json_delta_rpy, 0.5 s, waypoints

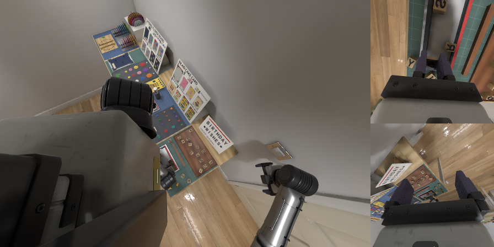R 518 8 1169, 0 0 -100, 0 -100 0, 94. L 36 97 882, -19 38 -91, 90 44 0, 25. Base. Head 85 68. Camera 165 57 1775, 3 37 -93, 100 -9 0

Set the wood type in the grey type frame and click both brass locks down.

{"right": {"position": {"x": 0.0, "y": 0.4, "z": -0.3}}, "left": {"position": {"x": -5.1, "y": 11.5, "z": -24.5}, "rotation": {"roll": -0.1, "pitch": 0.0, "yaw": -0.3}, "grip": 0.41}, "base": {"forward": 0.1, "left": -0.2, "turn_left": 0.0}}
